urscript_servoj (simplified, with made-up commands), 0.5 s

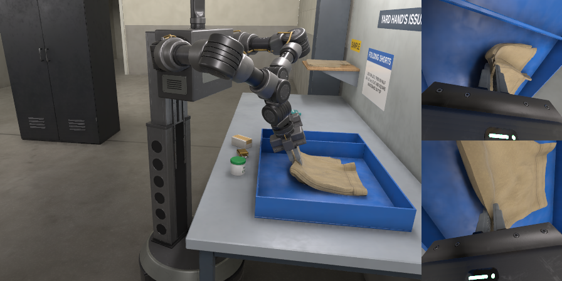R joints 98 35 -122 109 -41 -16 -129, 558 -192 891, 33 25 -91, 89 25 39, 8. L joints 97 -14 -117 92 -72 -16 127, 508 -39 892, 40 7 -92, 86 32 40, 7. Torso joints 750. Base. Camera 816 -1280 1359, -45 82 -34, 88 48 0
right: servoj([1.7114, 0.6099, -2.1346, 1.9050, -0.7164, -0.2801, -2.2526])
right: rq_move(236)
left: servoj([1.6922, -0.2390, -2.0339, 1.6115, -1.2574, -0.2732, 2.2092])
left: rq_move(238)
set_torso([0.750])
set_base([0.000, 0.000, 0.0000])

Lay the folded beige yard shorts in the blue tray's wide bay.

right: servoj([1.6638, 0.6338, -2.1768, 1.9438, -0.6487, -0.3623, -2.2844])
right: rq_move(243)
left: servoj([1.6359, -0.2760, -2.0654, 1.6173, -1.2574, -0.3324, 2.2633])
left: rq_move(245)
set_torso([0.752])
set_base([0.000, 0.000, -0.0004])
